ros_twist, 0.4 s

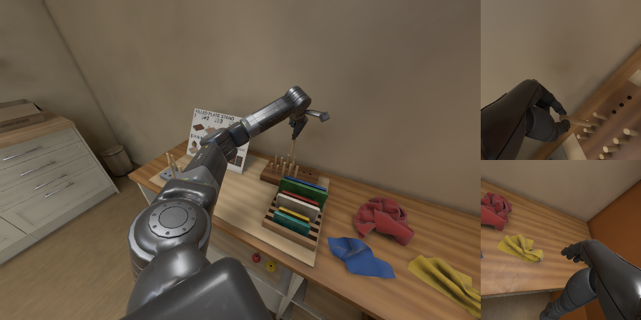R 503 -189 312, 0 0 -100, 100 0 0, 96, tips 15 -12 123, 21 106 124, 4 106 125, -13 107 122, -28 104 102. L 588 518 260, -1 18 -98, -93 -35 -5, 0, tips 15 -36 124, 16 -57 126, 6 -45 62, -10 -43 56, -22 -42 51. Base. Head 60 36. Camera 46 77 612, 40 70 -59, 86 -51 -2

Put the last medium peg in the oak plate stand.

right_twist: {linear: {x: 0.001, y: -0.002, z: -0.001}, angular: {x: 0.00, y: 0.00, z: 0.00}}
right_gripper: {position: 0.096}
right_thumb: {thumb_x: 0.000, thumb_y: 0.000, thumb_z: 0.000}
right_index: {index_x: 0.000, index_y: 0.000, index_z: 0.000}
right_middle: {middle_x: 0.000, middle_y: 0.000, middle_z: 0.000}
right_ring: {ring_x: 0.000, ring_y: 0.000, ring_z: 0.000}
right_little: {little_x: 0.000, little_y: 0.000, little_z: 0.000}
left_twist: {linear: {x: 0.083, y: -0.055, z: -0.151}, angular: {x: 0.00, y: 0.00, z: -0.05}}
left_gripper: {position: 0.000}
left_thumb: {thumb_x: 0.000, thumb_y: 0.000, thumb_z: 0.000}
left_index: {index_x: 0.000, index_y: 0.000, index_z: 0.000}
left_middle: {middle_x: 0.000, middle_y: 0.000, middle_z: 0.000}
left_ring: {ring_x: 0.000, ring_y: 0.000, ring_z: 0.000}
left_little: {little_x: 0.000, little_y: 0.000, little_z: 0.000}
cmd_vel: {linear: {x: 0.000, y: 0.000}, angular: {z: 0.000}}
head: {pan: 0.00, tilt: 0.00}
